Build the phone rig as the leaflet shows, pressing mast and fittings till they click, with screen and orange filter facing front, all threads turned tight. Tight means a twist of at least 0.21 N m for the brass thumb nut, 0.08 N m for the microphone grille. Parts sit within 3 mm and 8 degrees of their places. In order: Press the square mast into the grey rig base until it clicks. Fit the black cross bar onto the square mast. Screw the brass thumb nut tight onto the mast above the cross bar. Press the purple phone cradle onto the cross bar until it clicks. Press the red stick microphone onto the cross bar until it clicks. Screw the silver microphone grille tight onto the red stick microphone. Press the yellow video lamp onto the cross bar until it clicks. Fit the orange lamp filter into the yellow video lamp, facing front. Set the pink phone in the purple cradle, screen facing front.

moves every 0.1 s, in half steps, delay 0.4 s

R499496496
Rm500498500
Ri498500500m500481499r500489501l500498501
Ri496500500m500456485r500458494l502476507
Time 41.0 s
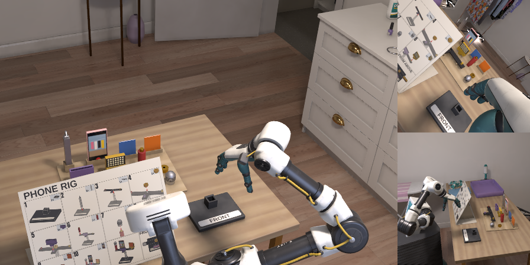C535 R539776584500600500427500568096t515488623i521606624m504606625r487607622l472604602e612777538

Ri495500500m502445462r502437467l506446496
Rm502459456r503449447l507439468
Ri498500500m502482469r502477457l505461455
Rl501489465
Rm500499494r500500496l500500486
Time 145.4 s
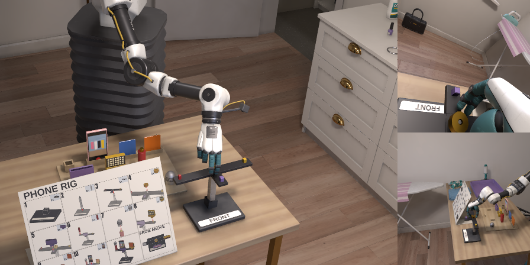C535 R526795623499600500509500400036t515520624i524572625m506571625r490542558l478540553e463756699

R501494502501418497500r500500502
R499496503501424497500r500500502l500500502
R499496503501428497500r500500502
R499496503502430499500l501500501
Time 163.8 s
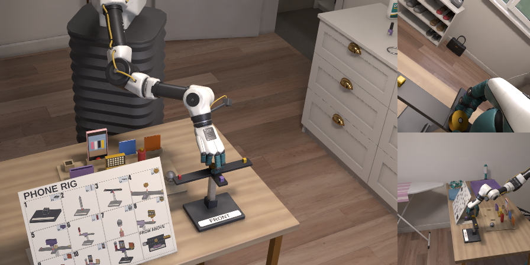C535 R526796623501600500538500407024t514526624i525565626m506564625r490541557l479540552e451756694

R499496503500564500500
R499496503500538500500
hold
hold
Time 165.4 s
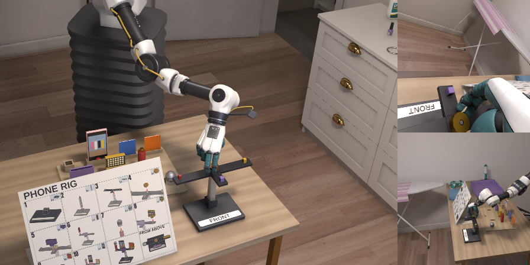C535 R527796623500600500479500402035t513520624i524570626m505569625r490541557l478541551e470754701

R501496502501412497500t500501500r500500502
R501494502501420497500r500500502
R501494502502426499500r500500502l501500501
R499494503502428499500
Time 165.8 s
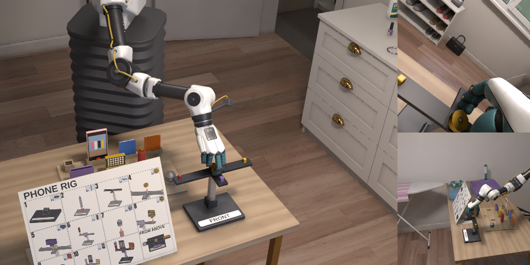C535 R526796623498600500554501416037t515520624i524573626m506573625r490540562l478540556e448755692

R498494501502430499500
R499496503501434497500l500499501
R502496506501454497500
hold
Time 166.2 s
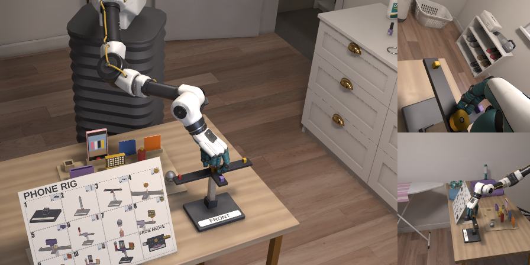C535 R526796624499600499592501461037t515521624i524573626m506573625r490540565l478540558e444747685

R498494505500496500500
hold
hold
Rt500503500i500496500m500497500
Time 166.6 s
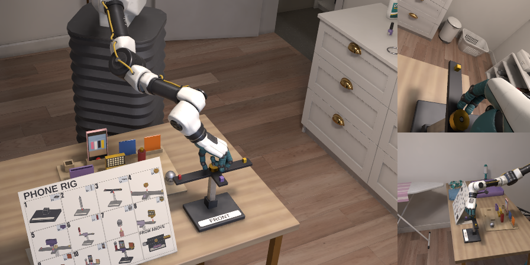C535 R527796623500600500600500504036t515521624i524573626m506573625r490540566l479539560e455741684

Rt500505500i500494500m500496500
Ri500494500m500496500
Rt500504500i500494500m500496500
Rt500499500i500499499m500496500
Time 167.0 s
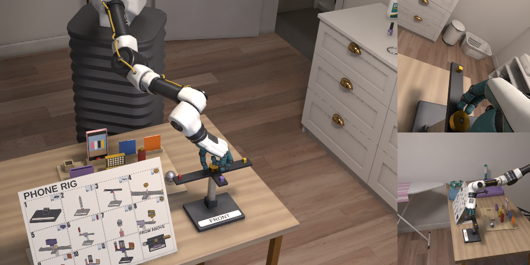C535 R527796624500600500600500506036t515521624i524573626m506573625r490540566l479539560e456740684

Ri500499499m500496500
Rm500496500
Rt501506499i500496499m500499499
Rt501513497i499493499m500496498r500500497l501501498
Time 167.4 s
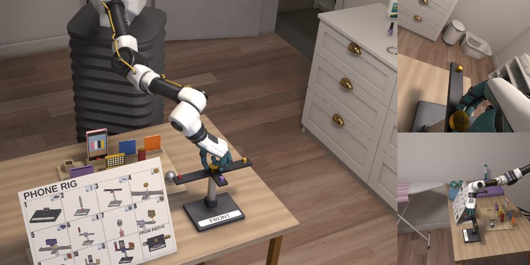C535 R527796623500600500600500506028t515525625i524567626m506568625r490540566l479539560e456740684

Rt501517496i499491498m500494497
R497496503500502500500t501515496r500500497l501500497
R497496503498522501500r500500497l500500497
R497496503498548501500
R495494504500564500500i498491498r500500497l500500498
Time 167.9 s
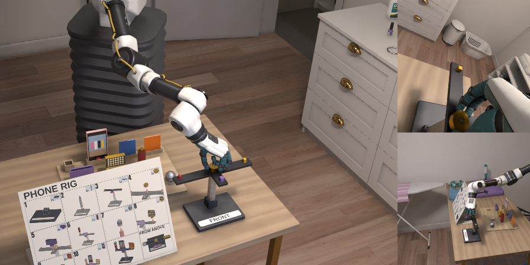C535 R527796623500600500600500506025t515526624i524566625m506566625r490540564l479539559e456740684

R497496503500570500500t502516496i498490498m500493498r500500497l501501498
R499496503500572500500i498490497l501501498
R500496504500576500500r500501497l500501498
R499496503500580500500t503516496l500500498
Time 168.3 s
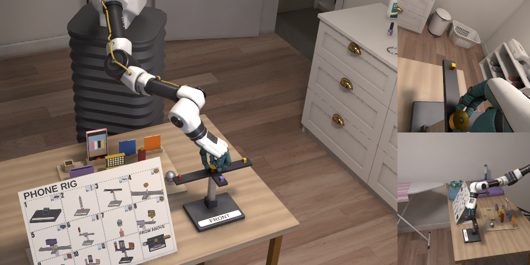C535 R527796623499600500599501484024t514527624i524566625m506565624r490540561l479540555e449743684

R499496503500588500500
R499496503498594501500r500501499l500501499
R499496503498596501500
R499496503498596501500
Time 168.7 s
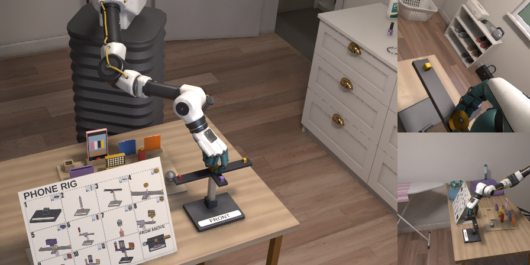C535 R527796623500600501576501436024t514526624i524566625m506565625r490541558l479541553e443750687

R498496501501596502500r499501499
R498496501501596502500
R499494503499586503500
R499494503499570503500
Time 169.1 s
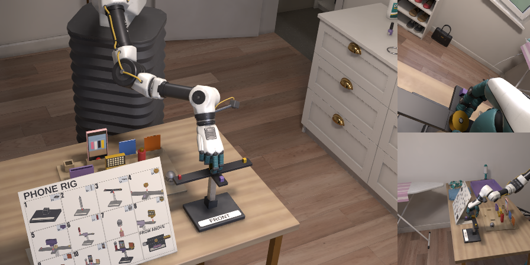C535 R526796623501600500519500402024t515526624i524566625m506565625r490542557l478541551e454757695

R496494501500546500500
R496494501500522500500
Rt505518495i499492498m500495498r500501500
hold
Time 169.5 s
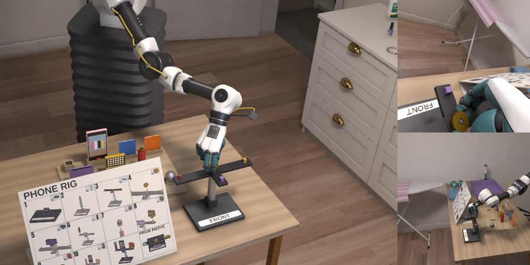C535 R526796624500600500456500410024t514525624i524565625m506564625r490542556l478542551e476751702

hold
R498494501500496500500t502508498i499496499m500498499
R498494501500490500500t499500500i499500500m500501500r500499500
R498494501500474500500t499498500i500502500m500502500
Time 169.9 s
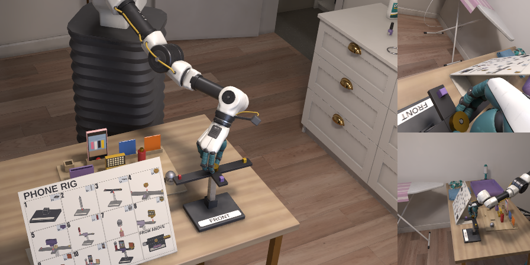C535 R526796624500600500443500418024t514525624i524565625m506564625r490543556l478542551e484744703

R496496501500452500500t500496500i500504500m500504500
R497496503502434499500t500496500i500505500m500505500
R496496501502412499500
R499496503502396499500t500499500m500503500r500499502l500499501
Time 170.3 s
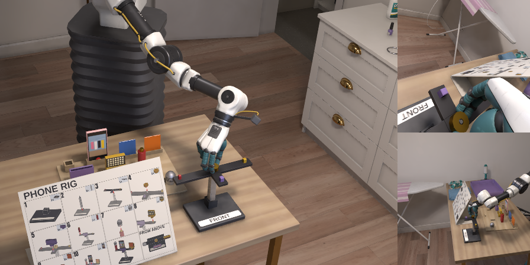C535 R526796623500600500447500415027t514523624i523566625m506565625r490542556l478542551e483745703

R497496503500390500500t501501500i500501500r500499504l500498504
R500496504501392497500i500501500m500502500l500499503
R501496504501400497500r500499506l501499506
R501494504501408497500t501501500i500501500
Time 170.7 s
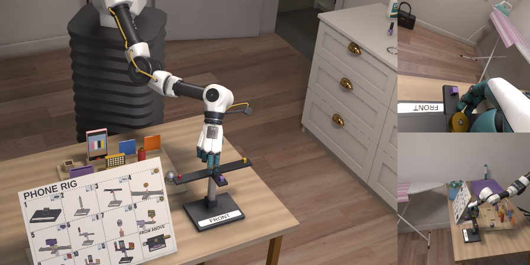C535 R526796623499600500498500400036t514519625i523571625m506570625r490542556l478542551e467755700

R501494502501414497500r500500504l501499504
R501496502501424497500r500500502
R498496501501428497500r500500502
R498496501502430499500
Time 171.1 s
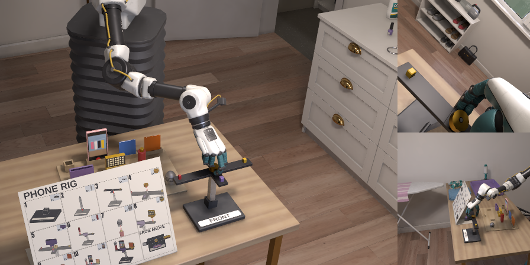C535 R526796624499600500567501426037t514521624i523572625m506572625r490540562l478540557e447754691

R498494501500430500500
R502494506499442498500
R500494506499468498500
hold
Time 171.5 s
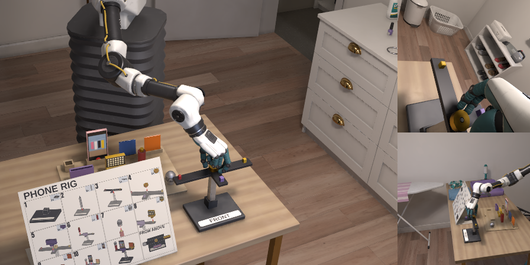C535 R526796623499600500596501473036t515521624i523572625m506572625r490540566l479539559e444746685

hold
hold
R497496503500500500500t500505500i500495500m500496500
hold
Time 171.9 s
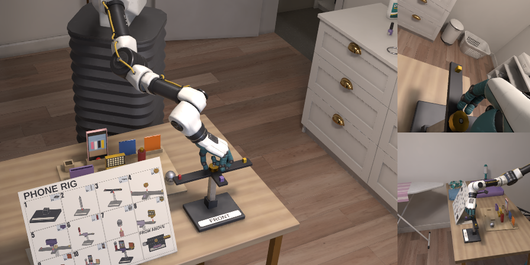C535 R527796623500600500600500506036t515521624i523572625m506572625r490540566l479539559e455741684

Rt500505500i500495500m500496500
Rt500505500i501500500m500496501
Rt500500499i500501500m500496501
Rt500499500m500495500
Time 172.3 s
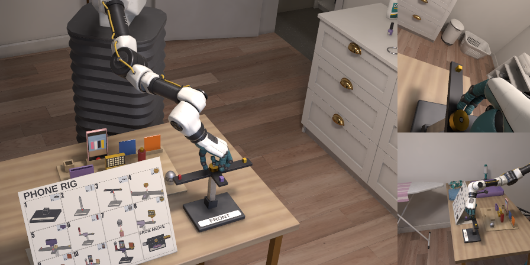C535 R527796623500600500600500506032t515523624i523570625m506571625r490540566l479539559e455740684

Rt500506499i499496500m500497499
Rt501519495i499490497m500492496r500500498l500501498
Rt502523494i499489497m499491496r500500497l501500497
Rt502523493i499489497m499490496l501500497
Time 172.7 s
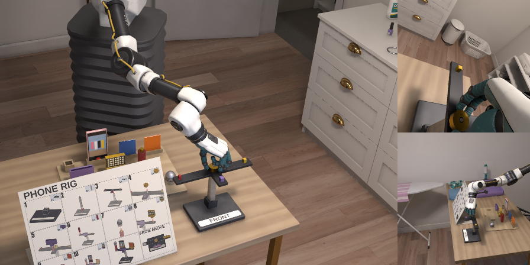C535 R527796623500600500600500506028t515525624i524569626m506567626r490540566l479539559e455740684

R497494503500514500500t503524492i498488497m499489496r500500497l501500497
R497494503500540500500r500500497
R497494503500560500500l500500498
R497494503500568500500t503524492m500489495r500500497l500500498
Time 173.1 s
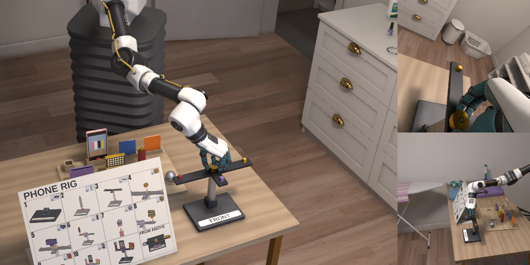C535 R527796623500600500600500506024t515527624i524567625m506565625r490540564l479539557e455740684

R499494503500570500500
R500496504500574500500t503525491i499486496m500488495r500501497l500501498
R500496504500580500500t503527490m500487495l500501498
R499496503498586501500t503531488i498484495m499486494
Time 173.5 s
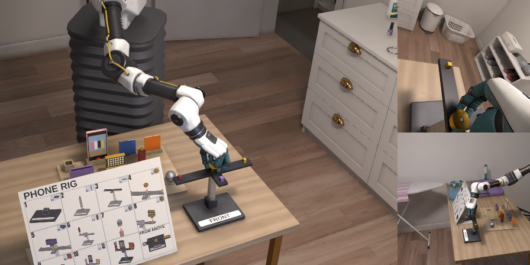C535 R526796623499600500597501475023t515528624i523568625m506565625r490540561l479539555e447744684

R501494502498596501500t504533486i497483494m499485493r500501499l500501499
R500494500498604501500
R498496501500608500500r499501499l500501499
R498494501501606502500t507533486i498485495r499501499
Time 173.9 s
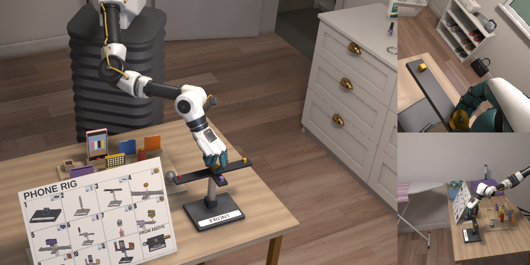C535 R526796623500600501569501428023t515528624i524567625m507565625r490541557l479540552e443751688

R498494501499586503500
R498494501499560503500
R496492501499532503500t514533487r500501500
hold
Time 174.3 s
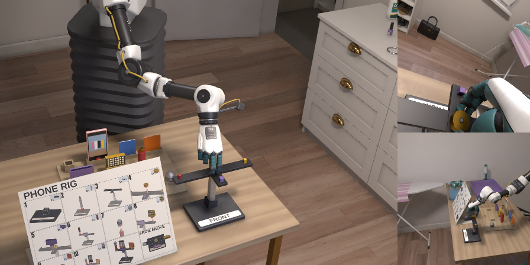C535 R526796624501600501503501400022t510528624i524566625m506564625r490542557l478541551e458757697

Rt517533487
hold
R496494501500504500500t518534486
R496494501502522499500
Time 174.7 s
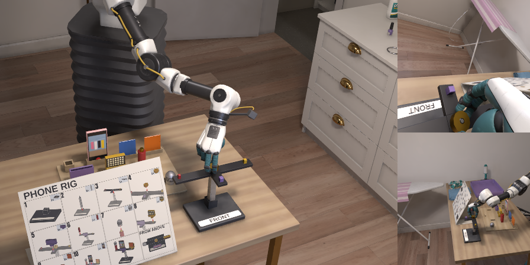C535 R527796624500600500467500406021t506529623i525564625m506564624r490542556l478542551e474752702

R496494501502542499500
R498494501500538500500t518534485i496485495m499487495
hold
Rt520535485
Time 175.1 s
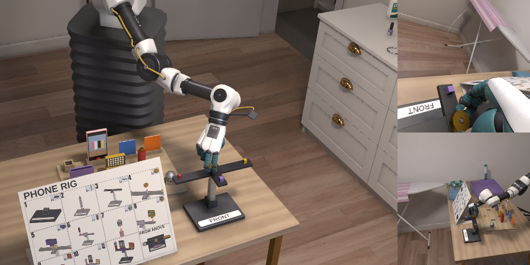C535 R526796624500600499465500407021t508528624i525564625m506564624r490543556l478542551e474752702

hold
Rt516530489i497487496m500489496
Rt508513497i499494498m500496498
Rt500499500i500501500m500501500
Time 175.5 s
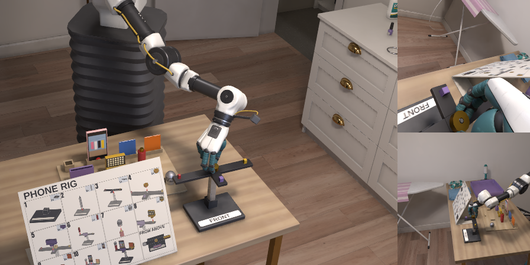C535 R527796624500600499447500415021t508528623i524565625m505564624r490543556l478542551e482746703

Rt500497500i500503500m500503500
Rt501496500i500505500m500505500
R498494505503502501500t505492500i500510500m500509500r500499502l500499503
Rt508492500i500506500m501508500r500498506
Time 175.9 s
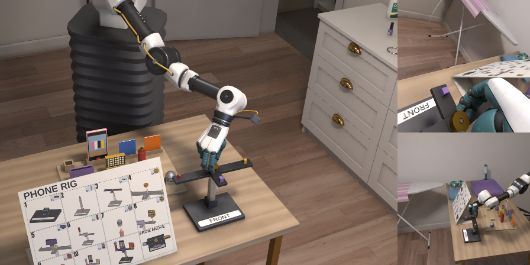C535 R526796624500600499447499415022t507527624i524565625m505564625r490543556l478542551e482746703

Rt508495500r500499505l501498506
R498498505500500500500t504500501m501502501
Ri500500501r500500502l500500503
R497496503t500502500r500500502l500500502
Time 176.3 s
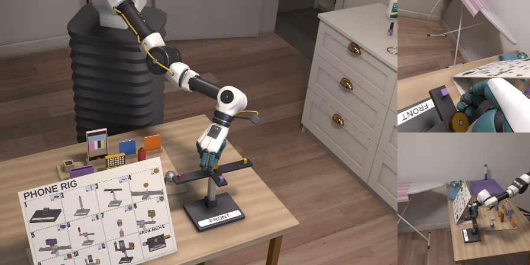C535 R526796623500600500446500416037t509520624i524573625m505571625r490542557l478541552e482745703

Rr500500502l500500502
Rr500500502
Rt500502500i500498500m500498500r500499503l501500501
R497492503500494500500t501505500i500496499m500497499r500499502
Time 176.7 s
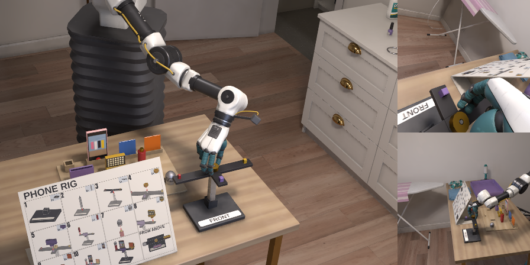C535 R526796623500600500446500416041t515518625i524574626m506574626r490541563l478540557e483745703

R497490503500484500500t500502501i500499500m500498500
R497486503500474500500t500501500
R496484501500466500500t500499500i500501500
R496482501499462498500
R497482503499460498500
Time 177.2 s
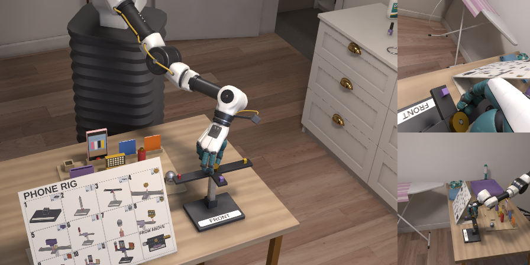C535 R527796623500600500449500414035t515522624i524571625m506572625r490540566l479539559e482746703

R497480503500460500500
R499480503500460500500
R499480503500460500500
R500482504500462500500
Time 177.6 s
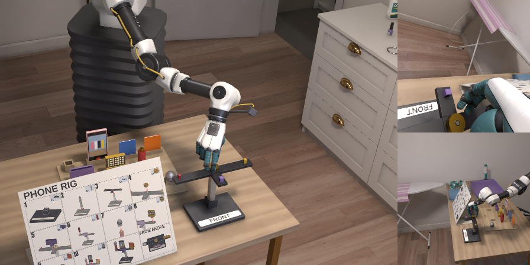C535 R526793623500600500472500404036t515521624i524572625m506572626r490540566l479539559e473752701

R498478507500462500500
R499472513499460498500
R497456531501462497500
R498436552502464499500
